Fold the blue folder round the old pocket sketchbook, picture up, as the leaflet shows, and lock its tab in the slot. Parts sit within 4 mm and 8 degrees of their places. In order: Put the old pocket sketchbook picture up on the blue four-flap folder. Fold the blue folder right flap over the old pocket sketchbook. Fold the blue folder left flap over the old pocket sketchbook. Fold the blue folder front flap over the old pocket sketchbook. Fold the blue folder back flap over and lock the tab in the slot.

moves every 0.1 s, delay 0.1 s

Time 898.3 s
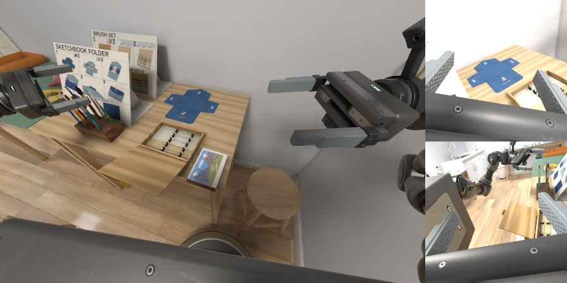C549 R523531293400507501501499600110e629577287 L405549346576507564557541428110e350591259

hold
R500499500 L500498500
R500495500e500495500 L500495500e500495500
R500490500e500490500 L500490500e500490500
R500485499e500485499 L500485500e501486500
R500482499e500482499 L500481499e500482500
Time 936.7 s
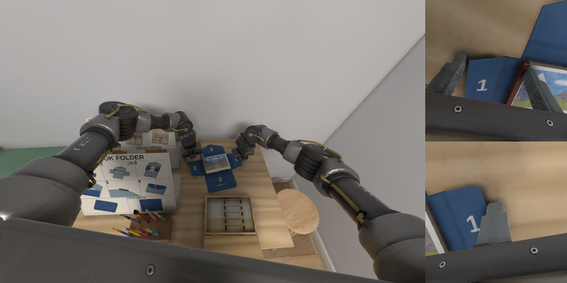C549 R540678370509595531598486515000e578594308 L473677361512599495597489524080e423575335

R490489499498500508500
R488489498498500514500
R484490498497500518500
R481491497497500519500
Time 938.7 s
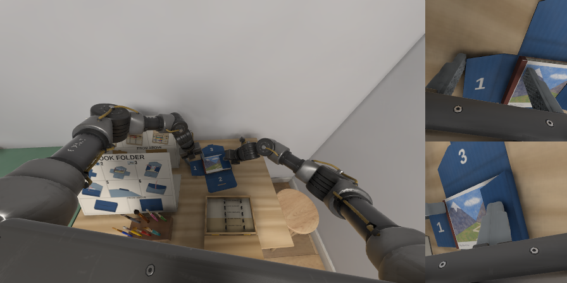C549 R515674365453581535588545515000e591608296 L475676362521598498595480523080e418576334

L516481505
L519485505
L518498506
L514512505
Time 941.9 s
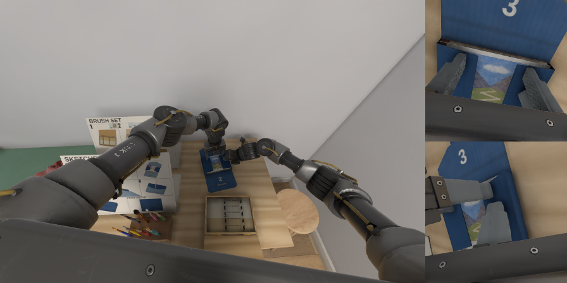C549 R515674365453581535588545515000e591608296 L501675368500600500597500524080e463576331

R504498496499496497500 L499506502
R504497491500491497500e504497501 L499508502
R504498488501487496500 L499509501
R502499488501484496500
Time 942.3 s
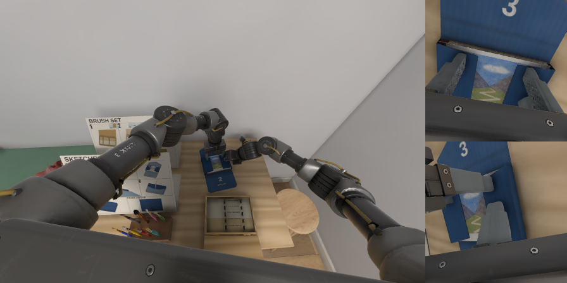C549 R516672362453582531588542522000e592607297 L501675368500600500597500524080e463576331

R502500488501482496500
R502500487502481496500
R503501486502481496500
R503500485502482496500
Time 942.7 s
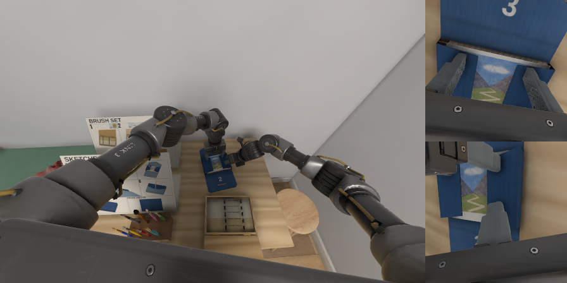C549 R517671355451584521582536545000e594604298 L501675368500600500597500524080e463576330

R503500485501482496500
R502500484501482496500
R502500484502481495500
R503501484502481495500
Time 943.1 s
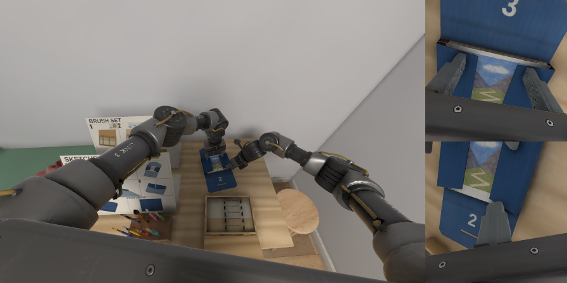C549 R518671349452587511569530566000e595600300 L501675368500600500597500524080e463576331

R503500484501482496500
R502500483501482496500
R502500483502482496500
R502500483502481496500
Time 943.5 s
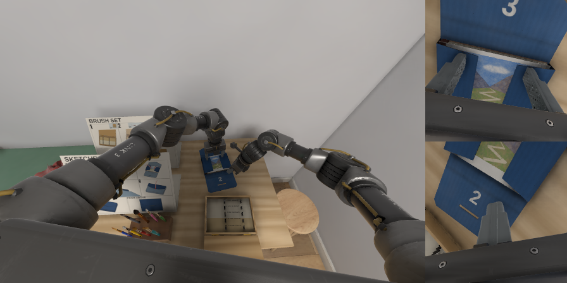C549 R519671341456590502551523583000e595597302 L501675368500600500597500524080e463576331

R502500482501481496500
R502500482501482496500
R502500482501482496500
R503501482502482496500
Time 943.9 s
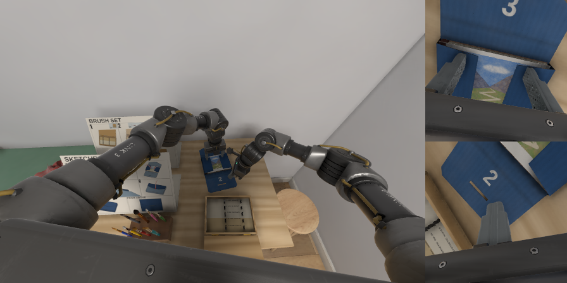C549 R520670333462592493528518594000e595594304 L501675368500600500597500524080e463576330

R503502482502482496500
R503502483501482496500
R502503484501482495500
R502504485502481495500e491487510
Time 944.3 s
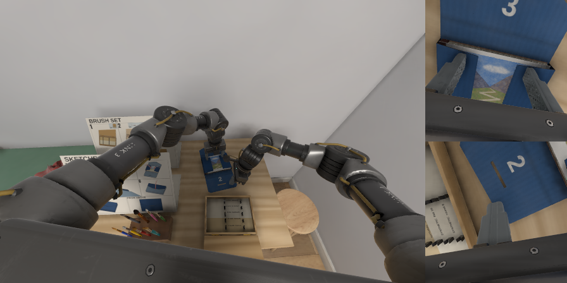C549 R521671325470594487504515599000e593592306 L501675368500600500597500524080e463576331

R502505487502481496500
R503505491501482496500
R502506493501484496500
R502506497501486497500e488492507
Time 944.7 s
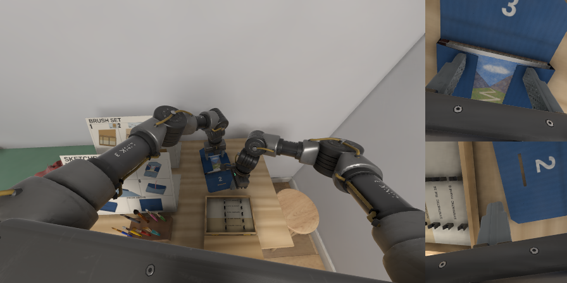C549 R522672319480597483478512597000e589588309 L501675368500600500597500524080e463576331

R501504500501492498500
R500501501500497499500
hold
hold
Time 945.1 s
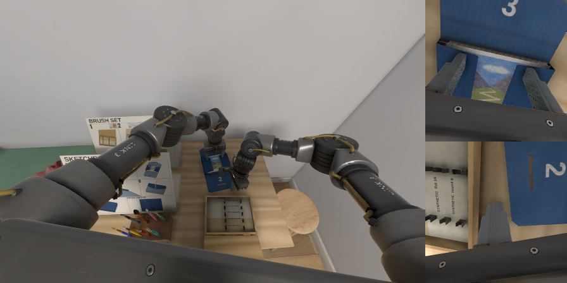C549 R522673318484597482468512594000e586586311 L501675368500600500597500524080e463576331

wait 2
R500502503
hold
R500502503
hold
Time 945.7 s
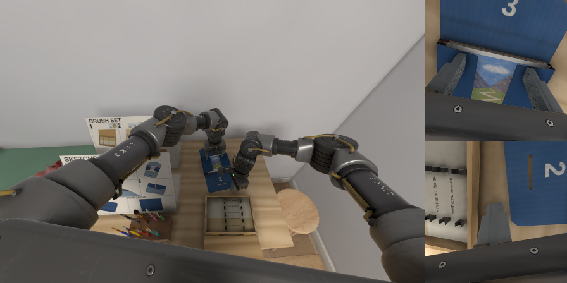C549 R522673319484597482469512594000e586586311 L501675368500600500597500524080e463576331

hold
hold
R500508501
R500515501 L499509501
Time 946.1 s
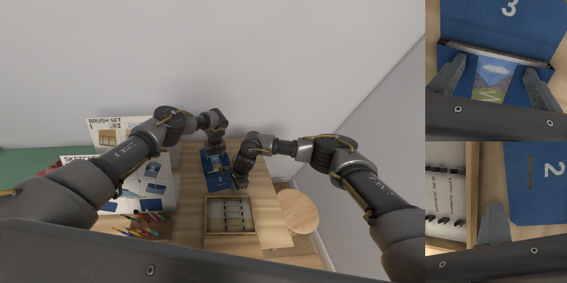C549 R522674319484597482469512594000e586586311 L501675368500600500597500524080e463576331

R500515502
R499510505
R499505506
R499502507
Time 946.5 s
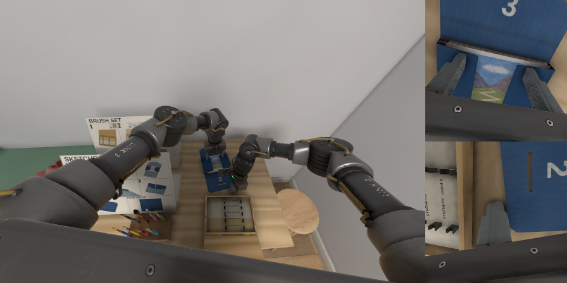C549 R522678320484597482469512594000e584588310 L501675368500600500597500524080e463576331

R499501508
R499499506
R499493504
R499486505
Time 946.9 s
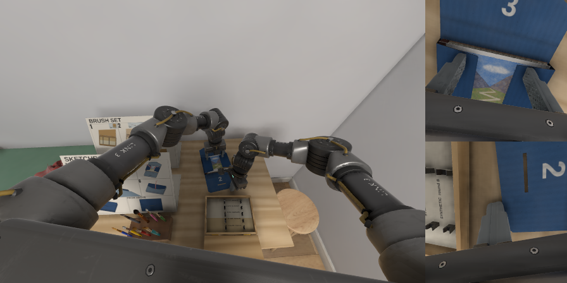C549 R522678321484597482469513594000e583588311 L501675368500600500597500524080e463576331

R498480509
R497476513
R496475518e497477509
R496479517e496475509
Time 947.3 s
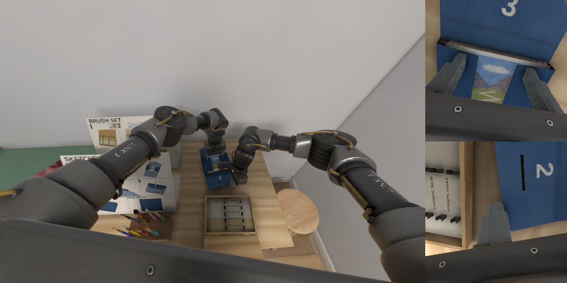C549 R521669323485597481469513594000e584583313 L501675368500600500597500524080e463576331

R500492500e505487503
R504507481
R505528480
R503539492
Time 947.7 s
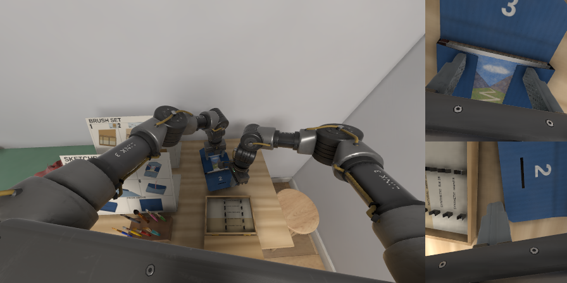C549 R522668320484597482469512594000e585578314 L501675368500600500597500524080e464576330

R501532500
R499516504
R498504507
R499500507
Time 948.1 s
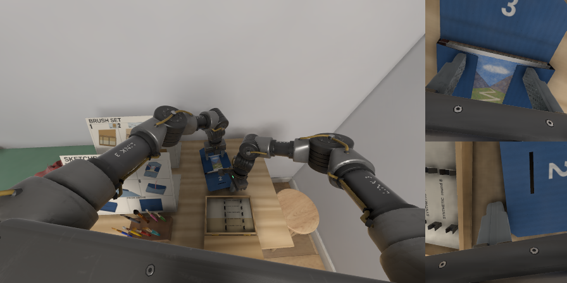C549 R522678320484597482469512594000e584585311 L501675368500600500597500524080e463576330

R499494507504500501500
R499488506507500503500
R498483509512500504500
R498481513515500505500
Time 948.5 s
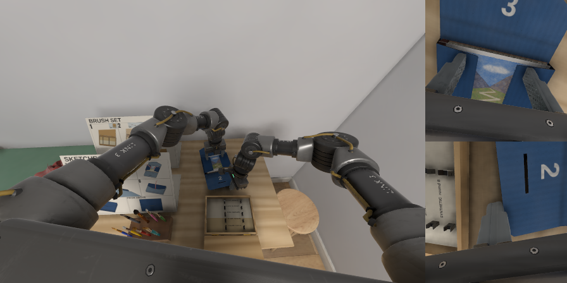C549 R522675322482598489468505595000e586584312 L501675368500600500597500524080e463576330

R496482518516500506500
R495484523516500506500
R493485531516500506500
R492488535517500506500
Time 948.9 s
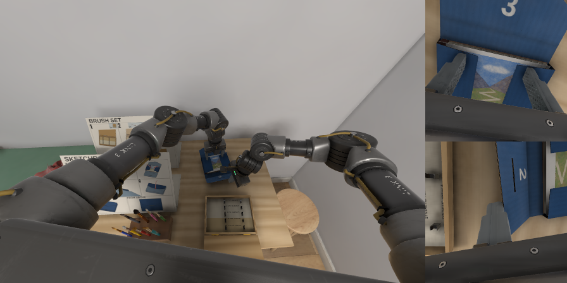C549 R520667329474596512469480593000e594581310 L501675369500600500597500524080e463576331

R493500530517500506500
R495514520515500506500
R499525510509500504500
R501528504504500503500 L498509500500500500503
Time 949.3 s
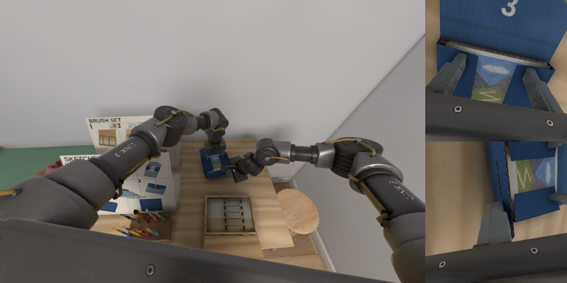C549 R517668339467589532471458586000e599585307 L501675368500600500597500524080e463576331

R499513505500499502500 L496509499
R498495510499499502500 L494509499
R495488518499499502500
R494493523500499502500 L494509499
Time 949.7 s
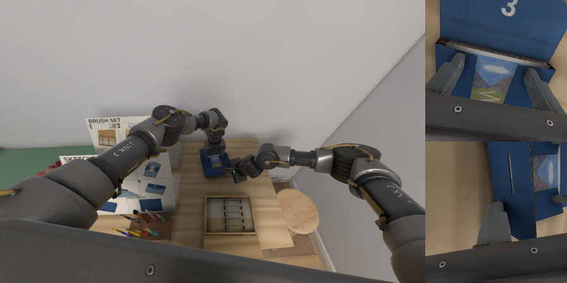C549 R517671341464587533472456585000e599589304 L500675368500600501597500524083e462576331

R493498525500499502500
R493502524499499502500 L497509500
R494505521499499502500 L498509500
R495506517499499502500
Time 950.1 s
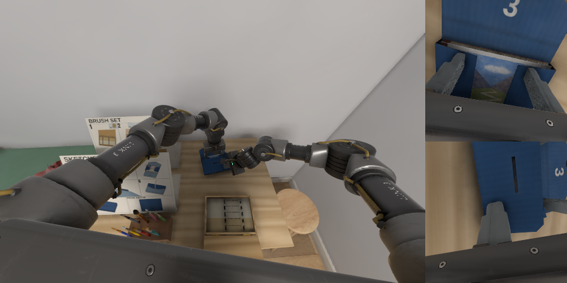C549 R514670351461586531472456585000e596587307 L500675368500600500597500524083e462576331

R498505509 L499509500
R500504503
R501505500
R501507500
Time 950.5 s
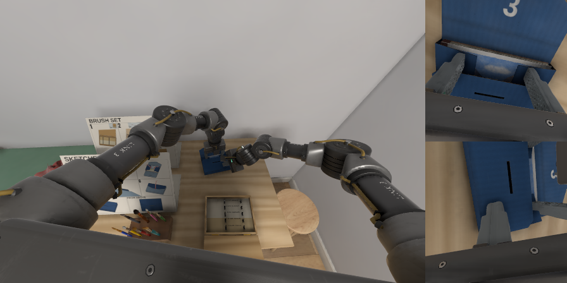C549 R514671354459586530472456585000e594587308 L500675368500600500597500524083e462576331

R501509498500500500500
R501511498
R501510498
hold
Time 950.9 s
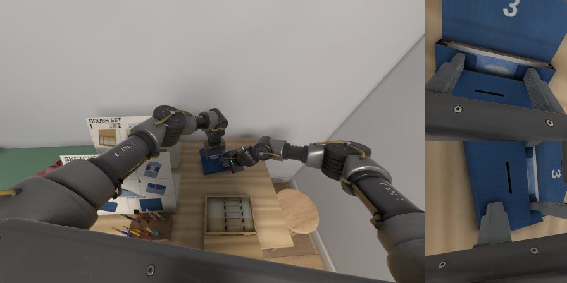C549 R514672354458585532472455585000e595588307 L500675368500600501597500524083e462576331

hold
R501511498 L499501500
R501513498 L498492500499501500500
L496488500500504500500
L494487501502507501492
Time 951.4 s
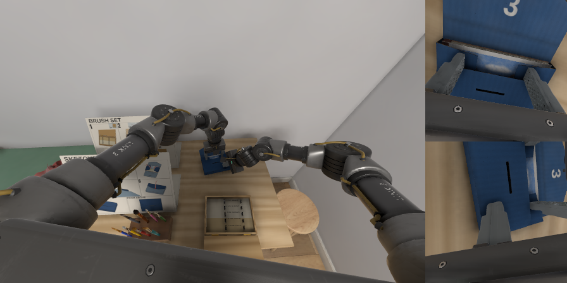C549 R514672353458585532472454585000e595589306 L500674368500600500597500523083e461575331

L491491502503512502500
L491493503504516502483e488485507
L490495505505518502500
L490495505504519502487
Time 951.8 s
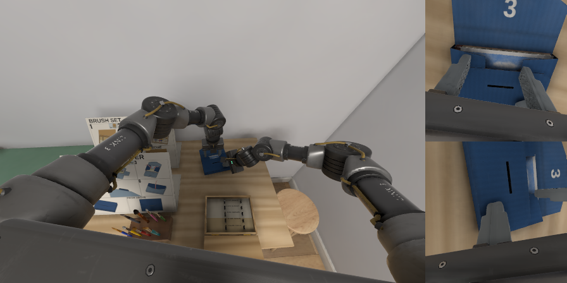C549 R514672354458585532472454584000e595589307 L497669368498600505600502508064e455569334

L489495507504519502500
L489495509505518502488
L490496511505518502500
L492496513505518503487
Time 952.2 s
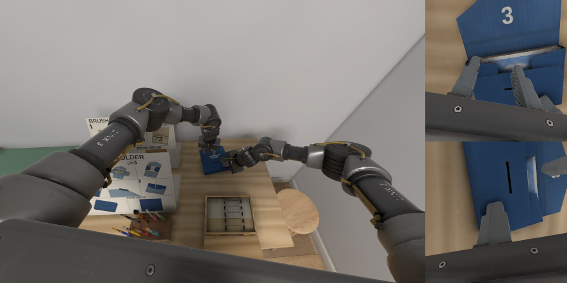C549 R514672354458585532472454584000e595589307 L493666370497599513598505481039e450564336

L493496516505518503500
L494498517505518503488
L496499519505519502500e495501502
L498500521505518502486e495506501
